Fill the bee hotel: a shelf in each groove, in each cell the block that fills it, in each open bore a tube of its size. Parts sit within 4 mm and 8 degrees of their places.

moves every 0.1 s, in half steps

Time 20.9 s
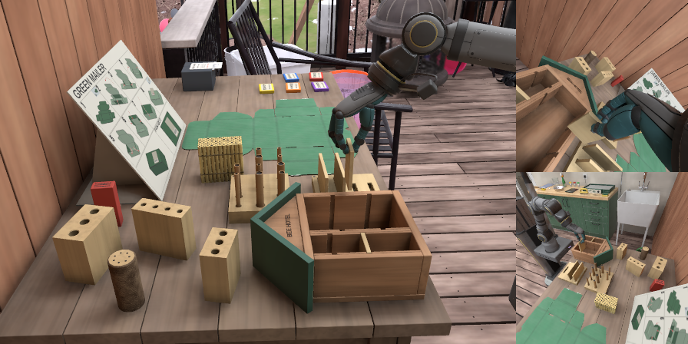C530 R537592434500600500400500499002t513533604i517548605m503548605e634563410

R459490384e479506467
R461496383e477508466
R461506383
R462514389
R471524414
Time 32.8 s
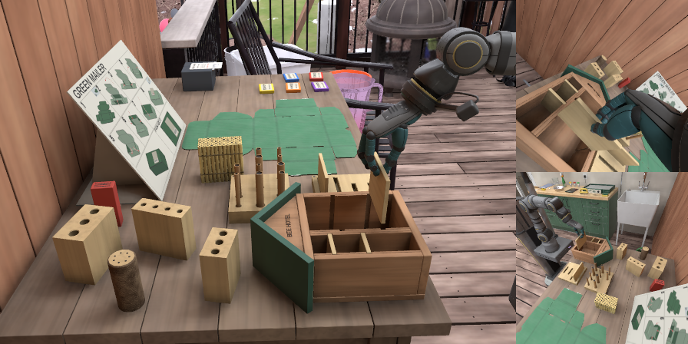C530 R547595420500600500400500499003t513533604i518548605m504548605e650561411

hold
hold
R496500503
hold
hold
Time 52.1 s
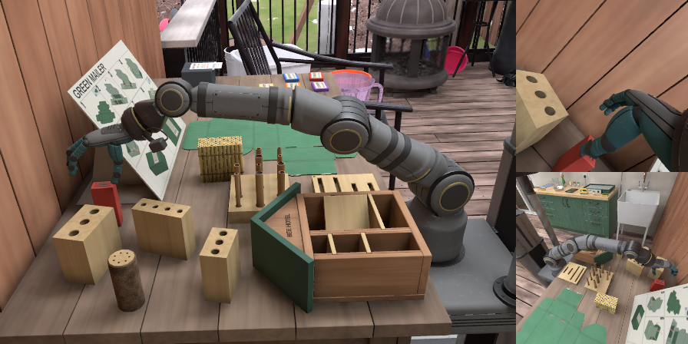C530 R418606442463593496408463490063t512501605i518577605m504576605e536588449

R500502514500502500500
R499504529500504500500
R497504535500506500500
R497504533
hold
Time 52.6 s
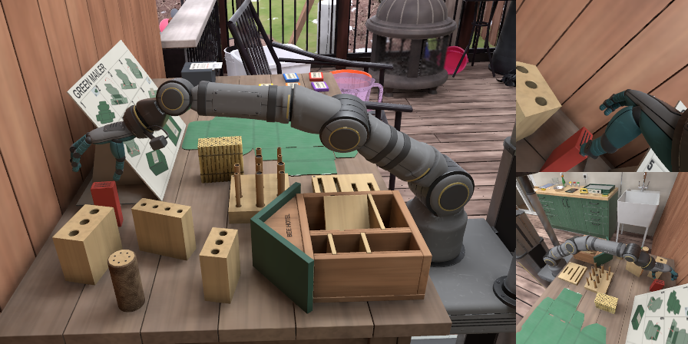C530 R417607447463593497408463492063t512501605i518577605m504576605e536588450

hold
R501500504
hold
hold
R505510503500504500500
R509522505500506500500
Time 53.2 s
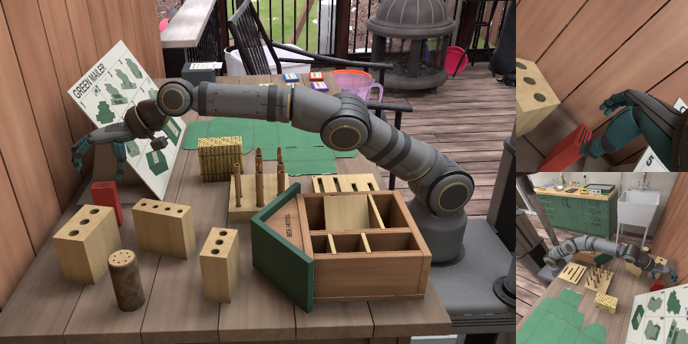C530 R418608448463593497408463493063t512501605i518577605m504576605e536587451

R509538503500506500500
R506548501
R502550502
R500546502
R500530502
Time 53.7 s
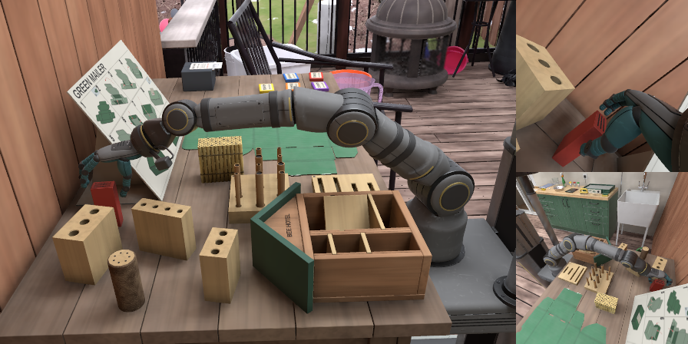C530 R419618448462593498407462495063t512501605i518577605m504576605e539584449

hold
R500504502
Rt500502500i500496500m500497500
Rt500504500i500494500m500495500
Ri500494500m500495500
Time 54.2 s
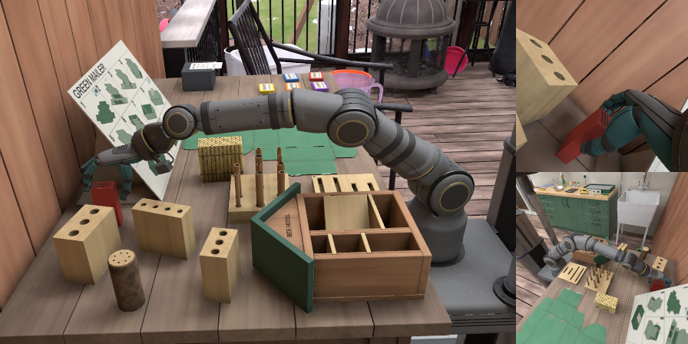C530 R419619448463593498407462495057t512504605i518573605m504573605e539584449

Rt500504500i500494500m500495500
Rt500504500i500494500m500495500
Rt500504500i500494500m500495500
Rt500504500i500495500m500495500
Rt500504500i500495500m500495500
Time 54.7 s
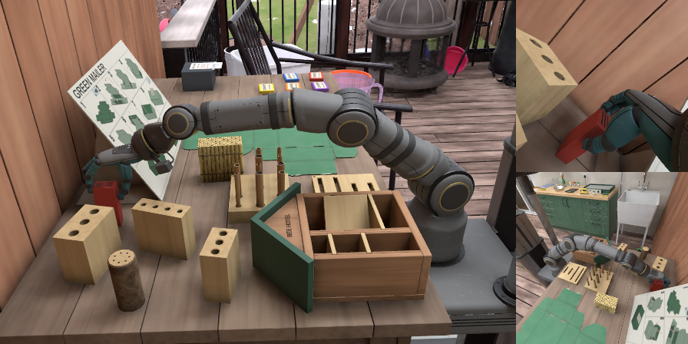C530 R419619448463593498407463495046t512508605i518566605m504566605e539584449

Rt500499500i500501500m500495500
Rt501503500i500499500m499500500
Rt501508500i500496500m500500499
Rt501513499i500493499m500498499
hold
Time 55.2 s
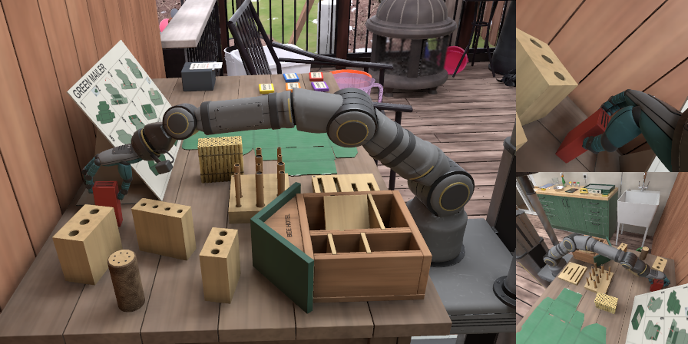C530 R419619448463593498407463495043t513509605i518564605m503565605e539584449

Rt500512499i500492499m500495500
hold
Rm500495499
Ri499492499
hold
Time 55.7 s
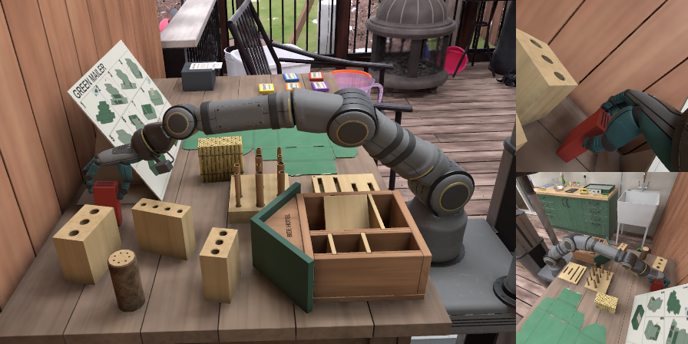C530 R419619448463593498407463495042t512509605i518564605m503564605e539584449

hold
R504486501
R506474501
R508466501
R508468501
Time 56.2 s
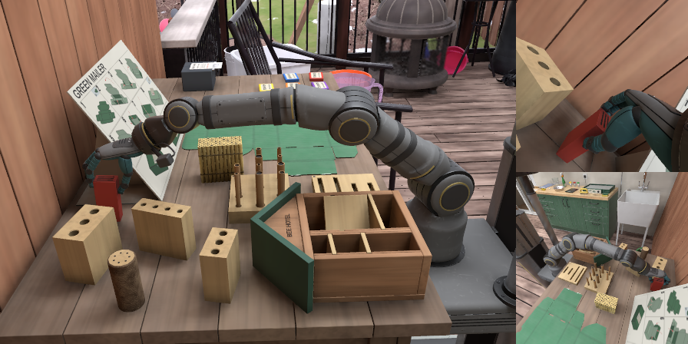C530 R420615448463593498407463495042t512509605i518564605m503564605e539583449

R506478501
hold
hold
hold
R516496524500494498500
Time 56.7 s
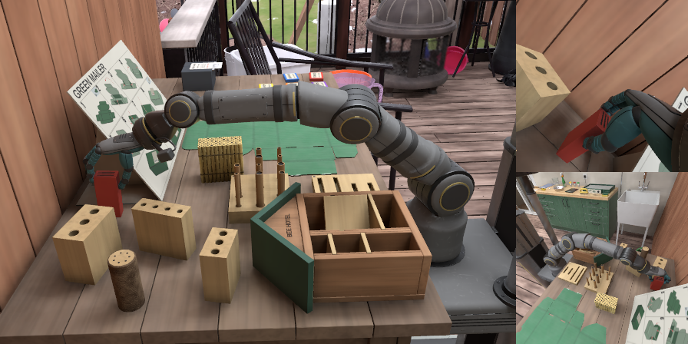C530 R420613448463593498407463495042t512509605i518564605m503564605e540583449

R534494545499490496500
R559492567499484494500
R580496572499482494500
R596498570499482494500
R605502562501484494500
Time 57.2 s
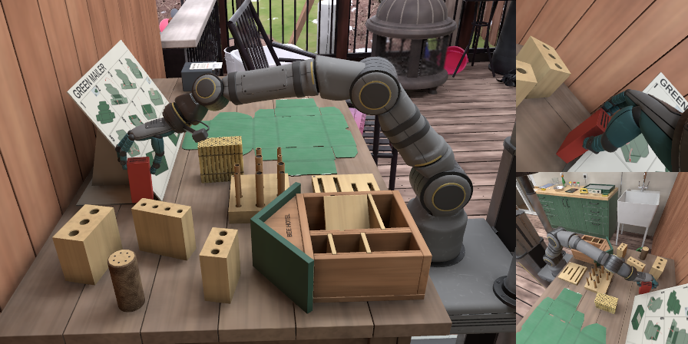C530 R436613462466594494407466484042t512509605i517564605m503564605e550573459

R608506554501484494500
R605512548501486494500
R587518539499490496500
R563520526499494496500
R535516515
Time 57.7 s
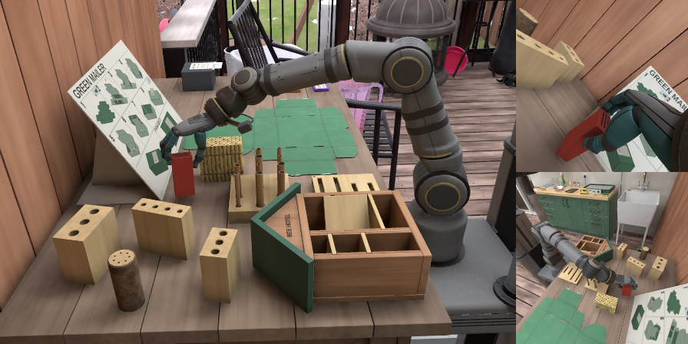C530 R455616471469595492408468477042t512509605i517563605m503564605e566565463

hold
hold
hold
hold
R500506502502500500500t499512499i500493499m500497500
R500510502504500499500
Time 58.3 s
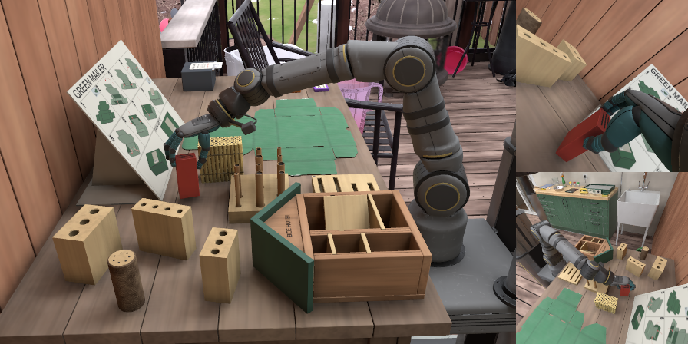C530 R456617471470595492408469476042t512509605i518564605m503565605e567564463

R500516502
R498516500t500509499i500495499
R498512500t501503500i500498500m500499500
Rt501499500i500501500m500501500
Rt501499500i500501500
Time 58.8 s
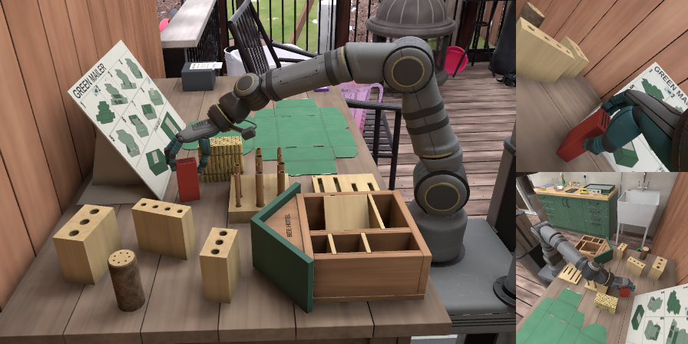C530 R456619471470595493408470476044t512508605i518564605m503565606e566565463

Rt500498500i500502500m500502500
Rt500498500i500502500m500503500
Rt500495500i500507500m500507500
Rt501497500
Rt501500500
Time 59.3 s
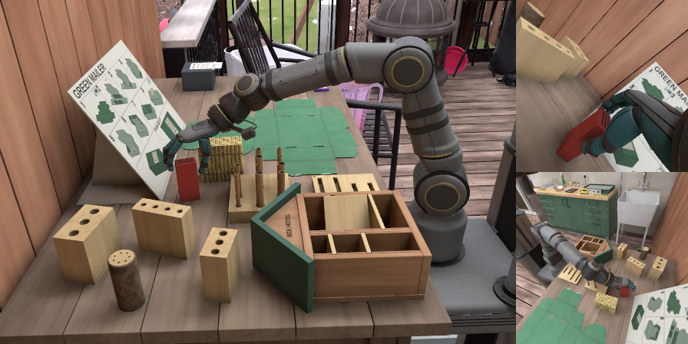C530 R456620471470595493408470476056t512504605i518572605m503573606e566565463

hold
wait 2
R498496500502498489500t500499500i500502500m500502500
R496490499507498479500
R496486499509498466500
R496484501510498462500
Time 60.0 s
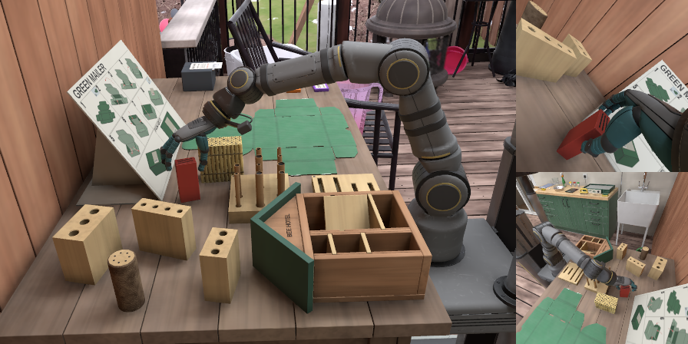C530 R456618471480598495406480474057t512504605i518574605m503575606e563566462

R498486502510500464500
R498490502507500470500
R500494502505500483500
R500498500503500491500
hold
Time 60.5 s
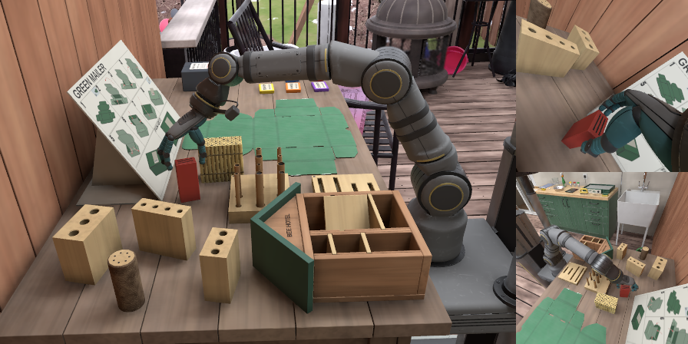C530 R456616471499600500404500473058t512504605i518574605m503575606e557569462

Rt500502500i500498500m500497500
Rt500504500i500495500m500495500
hold
Rt500504500i500495500m500495500
Rt500504500i500495500m500495500
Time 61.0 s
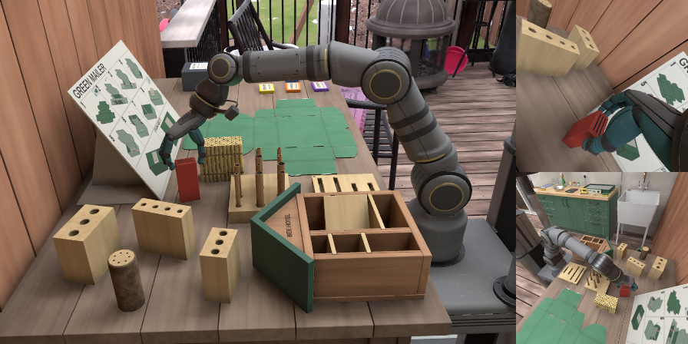C530 R456616471500600501404500473049t513508605i518569605m503570606e556569462

Ri500495500m500494500
Rt500504500i500495500m500494500
Rt500504500i500495500m500494500
Rt500501500i500499500m500499500
Rt500506499i500497499m500499499
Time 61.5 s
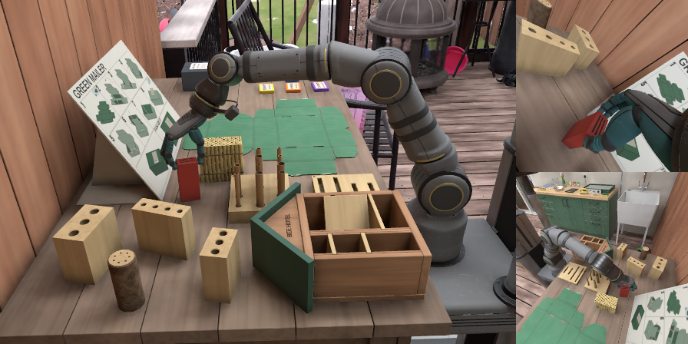C530 R456616471500600501404500473041t513510605i518564606m503564606e556569462

Rt501511499i500495499m500498499
Rt501512499i500494499m500496499
Rt501512499i500492499m500494499
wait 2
Ri499493499
hold
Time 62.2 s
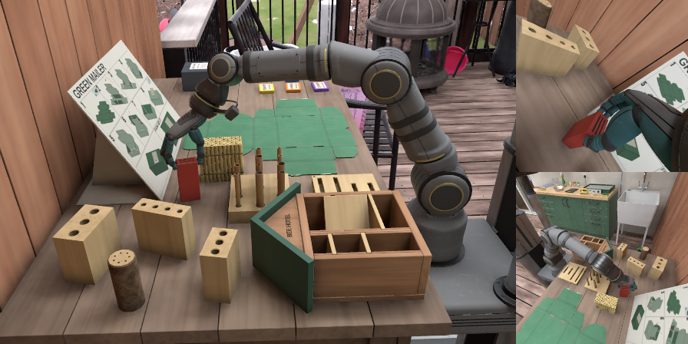C530 R456616471500600501404500473040t513511605i518563605m503564606e556569462

hold
R506474489500494500500
R514450473500486500500
R528432449500474500500
R541430429500466500500
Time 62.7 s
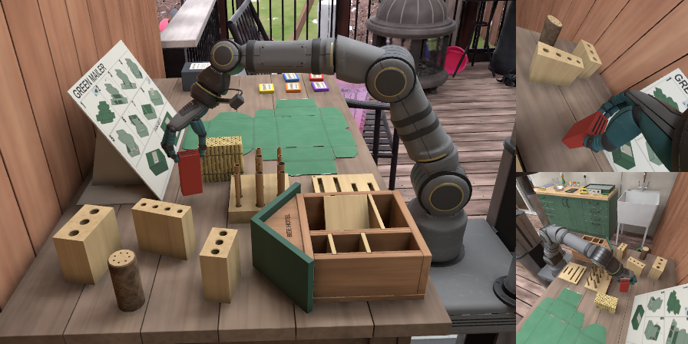C530 R458610467500600501406500466040t513511605i517563605m503563606e558568461

R553434415498458500500t500512498
R559440412498456500500
R561448411500454498500
R563454411500456498500
R567458412500456498500
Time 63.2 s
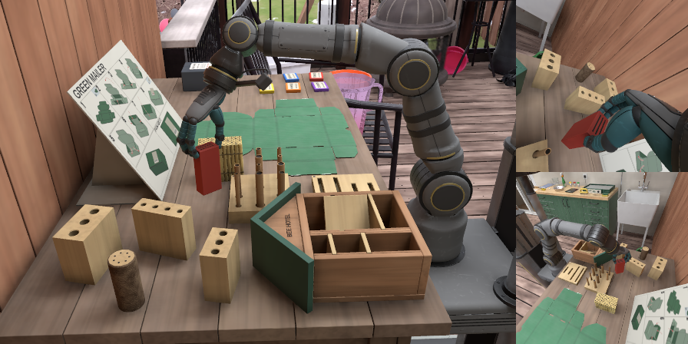C530 R472596446500600501424500435040t513511604i517563605m503564606e566564459

R571460412500454498500
R573464413500454500500
R576466415500454500500
R579470414498454498500
R582472416500456498500
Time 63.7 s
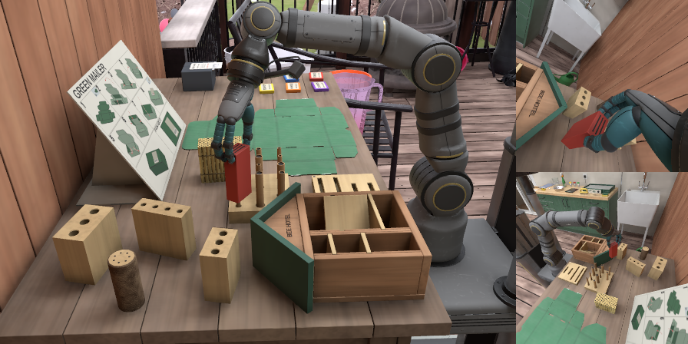C530 R489589427499600501450500413040t513511604i517563605m503564606e574562456

R586476417500456498500
R588478419500456498500t499512499i500493499
R590484419500454498500
R592490418500454498500
R595500420500456498500
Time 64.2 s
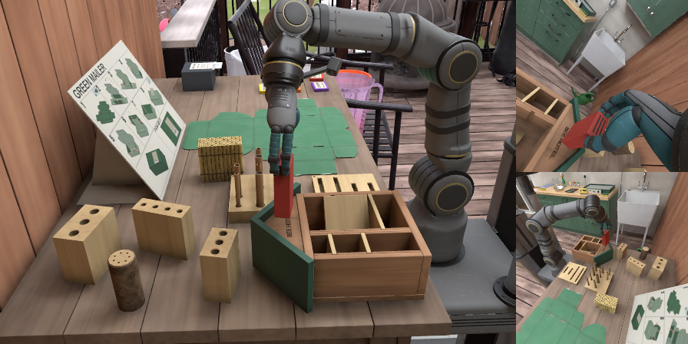C530 R509585408500600501482501402040t512511605i518563605m503564606e581561455

R592512427498460498500
R572526444500468500500
R547534464500478500500
R521528482
R507514495
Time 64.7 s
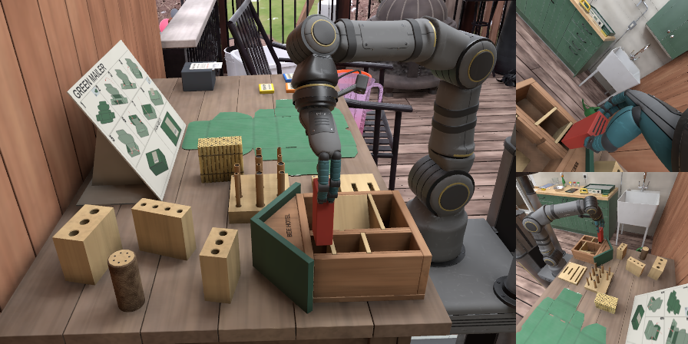C530 R521591398500600501501501400040t512511605i518563605m503564606e587560455

hold
hold
R496506503500502500500
R494514501502504500500
R494520501
R496522501
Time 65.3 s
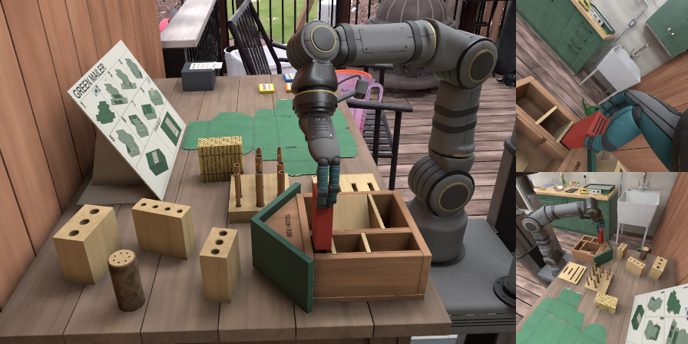C530 R521592398500600501500501400040t512511605i518563605m503564606e588560455

R498514502
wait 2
Rt501512498
hold
R500504500
R500528500500502502500
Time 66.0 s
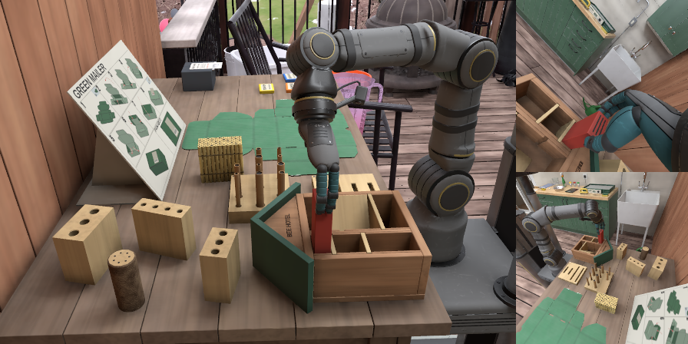C530 R521595398500600502500502400040t512511604i518563605m503564606e588560455

R500554500500504502500
R500576502
R500582502500504502500
R500570502500504502500
R500550502t501509499i500495499m500496499
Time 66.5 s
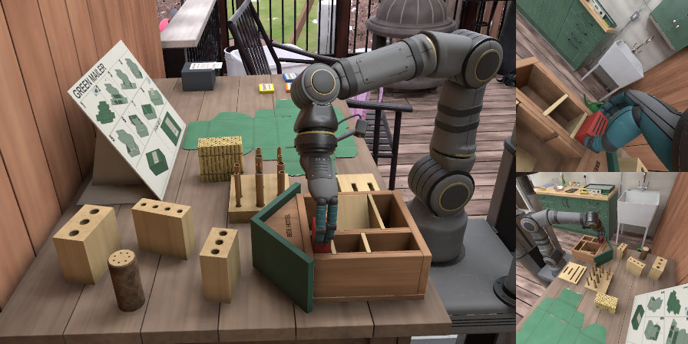C530 R521610398499600502497502400040t512511604i518563605m503564606e590560455

R500526502t500503500i500498500m500499500
R498510502500502500500t500499500i500501500m500501500
Rt500499500i500501500m500501500
Rt500498500i500502500m500502500
Rt500498500i500502500m500502500
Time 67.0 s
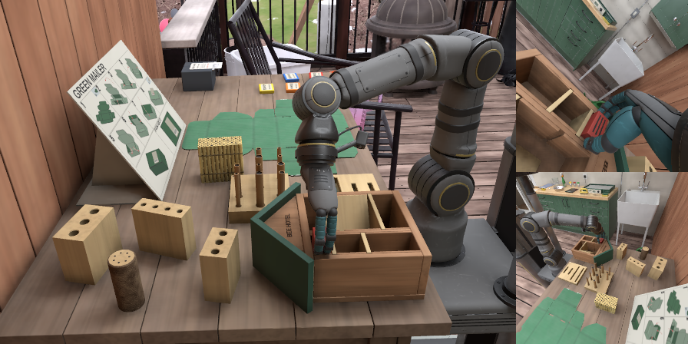C530 R521613398498600502496502400043t512509604i518565605m503565606e591560455

R500500502t500496500i500505500m500506500
Rt500498500i500505500
Rt501500500
R498496502t501499500i500503500m501502499
R498478502t501494500i500508500m501507499
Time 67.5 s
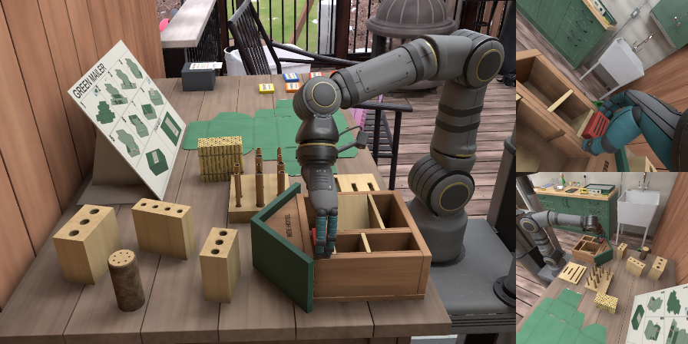C530 R521613398498600502496502400052t512507604i518571605m503571606e591560455

R494460503t500488500i500513500m500512500
R474456502498502500500t500485499i500513500m500516500
R446462503498506500500t500488499i500509500m500512500
R416476505498508498500i500506499
R394486507498510498500
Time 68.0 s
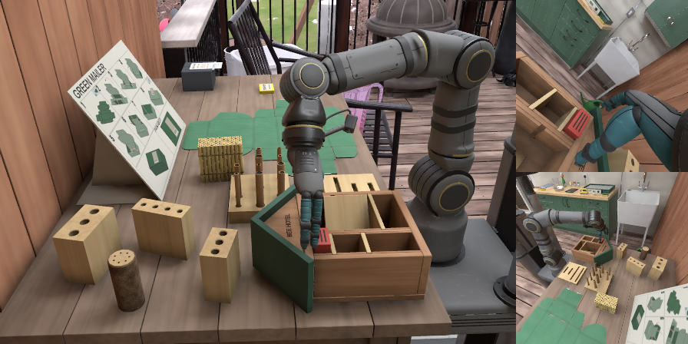C530 R513605398498600501493501400081t513490603i518587605m503589606e585561454

R384498508498512498500
R382506507496514499500
R384514506496514501500
R389520506496512501500
R412526506498510500500
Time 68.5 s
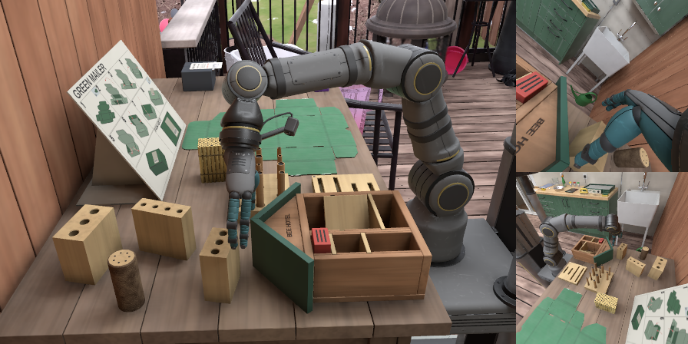C530 R488607399500600499484499401081t513489603i518589604m504589605e563566451

R440528506
R468520503
hold
hold
hold
hold
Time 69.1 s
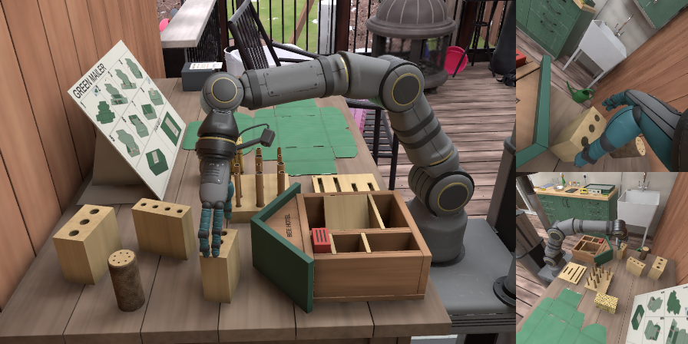C530 R480611400500600499481499402081t513489603i518589604m504589605e557569451

R500512502498502500500
R498524502
R498532500
R498528500500502500500
R498518500
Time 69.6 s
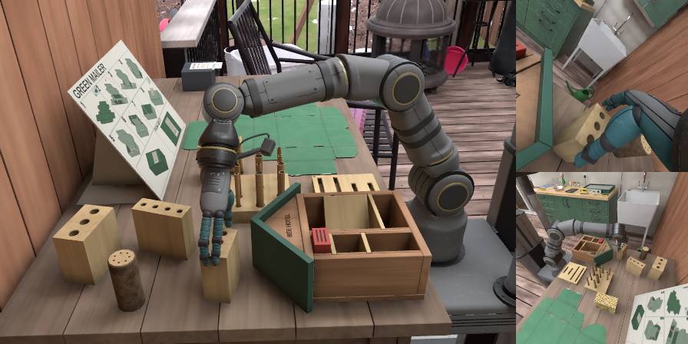C530 R480615400500600498480498402081t513489603i518589604m504589605e557569451

hold
hold
R500500502t500508502i500498501m500497500
Rt500510501i500496501m500495500
hold
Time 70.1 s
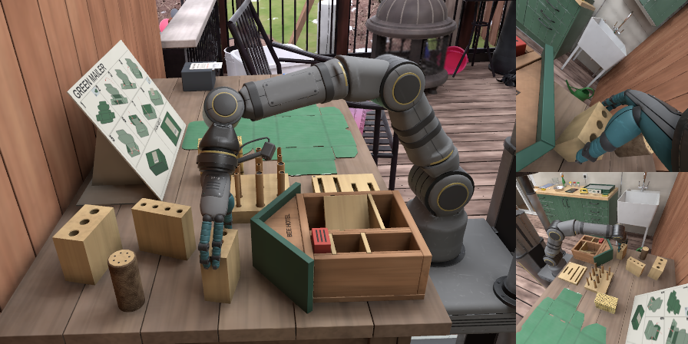C530 R480617400500600498480498402081t513493604i518588605m504588605e557569451

Rt500505500i500495501m500495500
Rt500498500i500494500m500495500
Ri500496500m500495500
Ri500502500m500495500
Rt500503501i499500500m500501500
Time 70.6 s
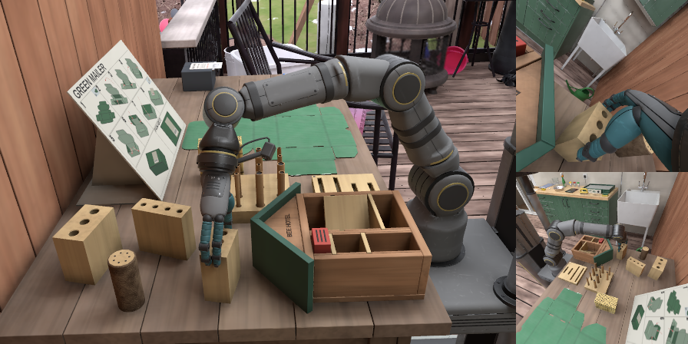C530 R480617400500600498480498402073t513495604i518581605m504581605e557569451

Rt500511501i500494501m500499500
Rt500518501i500488501m500496500
Rt500522501i500486501m500492500
hold
Rm500492500
Rt501520500
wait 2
R500470498500504500500
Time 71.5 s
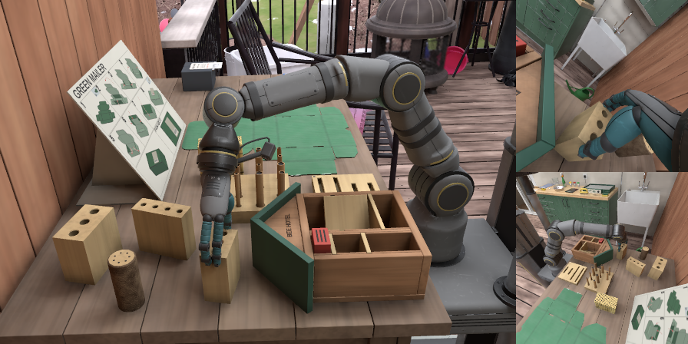C530 R480617400500600498480498402069t513499605i518580606m504581605e557569451

R499442494500510500500
R500420486500522500500
R503418479498532500500
R506426475498540502500
R508438474498544502500
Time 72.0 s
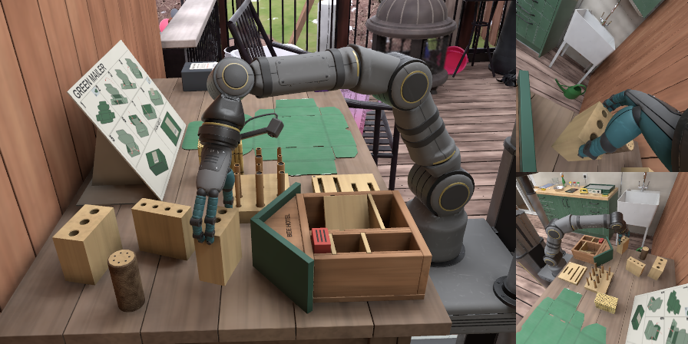C530 R480602396499600498463498407069t513499605i518580606m504581605e560567449

R512450474500544500500
R516458475500544500500
R519464477500544500500
R525468480500546500500
R531470481500546500500
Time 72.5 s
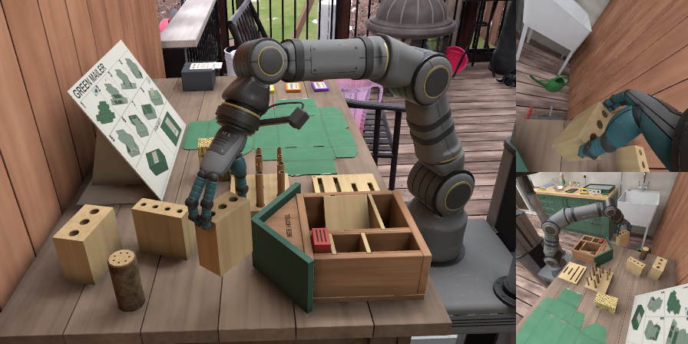C530 R484593391499600499434499425069t513499605i518580606m504581605e567565448

R538472484500546500500
R544474487500544500500
R553478489498544500500
R562480494498546500500
R575482498500546500500
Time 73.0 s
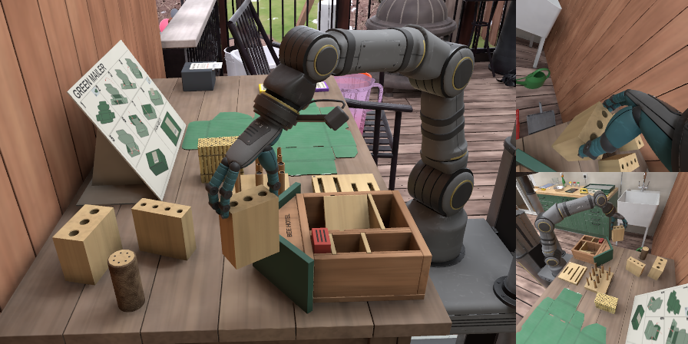C530 R494588388498600499412498452069t513499605i518580606m504581605e577562449

R590484506500546500500
R603486512500544500500
R616490518500540500500
R623494523500536500500
R626500528500532500500e559504551
